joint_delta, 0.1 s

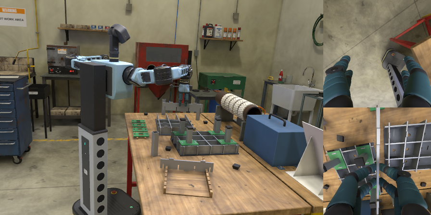R joints 57 107 -50 129 102 -90 -23, 318 -400 237, 0 0 -100, 66 75 0, 0, tips 19 -6 130, 19 8 131, -19 8 131, -19 -6 130. L joints 81 118 -75 119 -83 95 -64, 272 507 233, 0 0 -100, 41 -91 0, 112, tips 19 66 131, 19 -66 131, -19 -66 131, -19 66 131. Torso joints 773. Base. Camera -868 -1456 619, 67 70 -25, 74 -68 6

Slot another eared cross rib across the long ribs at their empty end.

R474308541476422440623500t500527482i500462470m500462469r500535471 L500500499499500499499500
